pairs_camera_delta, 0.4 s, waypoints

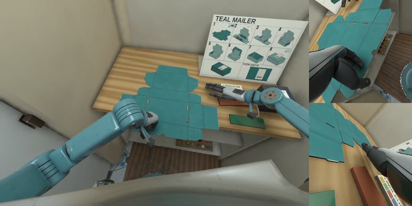R 339 -8 686, -16 40 90, -64 -74 21, 29, tips 56 104 74, 26 143 96, 4 153 102. L -29 123 549, -15 71 69, -55 52 -65, 37, tips 15 -21 124, 21 -73 125, 4 -73 125. Base. Head -8 57. Camera 1395, 0 -55 -83

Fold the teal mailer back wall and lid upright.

R: position x=+0 y=-1 z=+3 rotation rx=+0.9 ry=-1.5 rz=-1.8 grip=+1 index index_x=+0 index_y=+0 index_z=+0 middle middle_x=+0 middle_y=-1 middle_z=+0 | L: position x=+1 y=+9 z=+21 rotation rx=+0.0 ry=+0.1 rz=-0.1 grip=+1 thumb thumb_x=+0 thumb_y=+0 thumb_z=+0 index index_x=+0 index_y=+0 index_z=+0 middle middle_x=+0 middle_y=+0 middle_z=+0 | base forward=+0 left=+0 turn_left=+0.0 | head pan=+0.2 tilt=+0.0
